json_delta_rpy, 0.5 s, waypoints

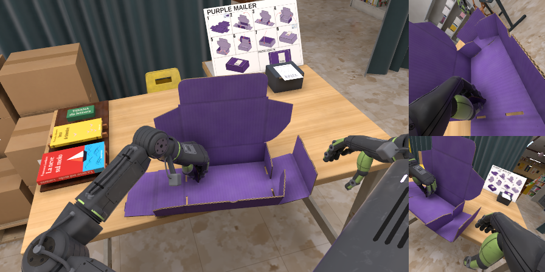R 433 -104 907, 3 35 -94, 94 30 14, 71, tips 15 4 125, 21 89 125, 4 90 125, -12 91 122, -28 92 108. L 506 260 825, 20 10 -98, -43 90 0, 0, tips 17 -43 123, 24 -56 126, 4 -53 125, -12 -51 121, -26 -50 108. Base. Camera -73 186 1461, 76 5 -64, 1 -100 -6

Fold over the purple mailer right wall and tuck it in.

{"right": {"position": {"x": -15.4, "y": 23.9, "z": -112.9}, "rotation": {"roll": 15.2, "pitch": 3.8, "yaw": 9.9}, "grip": 0.75, "thumb": {"thumb_x": 0.0, "thumb_y": -1.4, "thumb_z": -0.2}, "index": {"index_x": 0.0, "index_y": 1.0, "index_z": 0.0}, "middle": {"middle_x": 0.0, "middle_y": 0.1, "middle_z": 0.0}, "ring": {"ring_x": 0.0, "ring_y": -0.1, "ring_z": 0.1}, "little": {"little_x": -0.1, "little_y": 0.6, "little_z": -0.5}}, "left": {"position": {"x": -0.6, "y": 0.2, "z": -5.2}, "rotation": {"roll": 0.5, "pitch": 1.4, "yaw": -0.3}, "thumb": {"thumb_x": 2.3, "thumb_y": -29.3, "thumb_z": -14.9}, "index": {"index_x": -4.2, "index_y": 17.6, "index_z": -7.8}, "middle": {"middle_x": 0.7, "middle_y": 8.8, "middle_z": -3.8}, "ring": {"ring_x": 0.4, "ring_y": 2.1, "ring_z": -0.9}, "little": {"little_x": -1.3, "little_y": -0.6, "little_z": 0.2}}, "base": {"forward": -0.1, "left": 0.0, "turn_left": 0.0}}
